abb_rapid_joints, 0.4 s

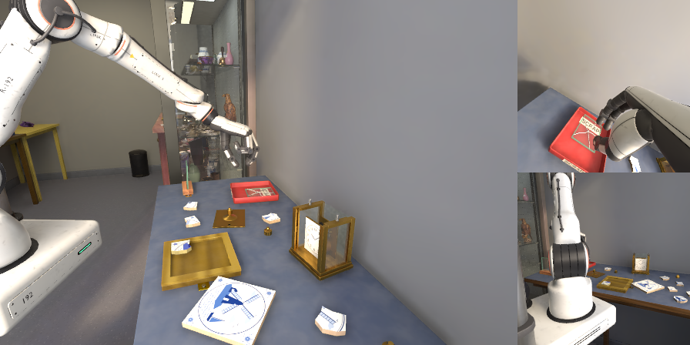R joints -58 28 93 -69 43 74, 524 550 135, 16 4 -99, 96 24 16, 24, tips 22 45 176, 34 90 178, 9 89 178, -14 57 93, -30 56 84. Torso joints 508. Base. Camera 627 -439 398, -4 95 -30, 100 4 -1
MoveAbsJ [-58.2,28.0,93.3,-68.6,42.6,74.4], vmax, fine, tool0;
g_MoveTo 23.9;
Set_thumb [21.5,44.7,176.1];
Set_index [33.7,90.3,177.8];
Set_middle [9.1,89.4,177.6];
Set_ring [-14.0,56.9,92.8];
Set_little [-30.3,55.8,84.0];
Set_torso [507.7];
Set_base [0.0,0.0,0.0];

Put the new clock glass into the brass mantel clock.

MoveAbsJ [-64.3,22.5,95.7,-63.4,48.4,68.3], vmax, fine, tool0;
g_MoveTo 25.8;
Set_thumb [21.5,42.7,176.1];
Set_index [33.5,89.6,177.5];
Set_middle [9.1,90.4,177.6];
Set_ring [-14.0,56.9,93.8];
Set_little [-30.3,55.8,85.0];
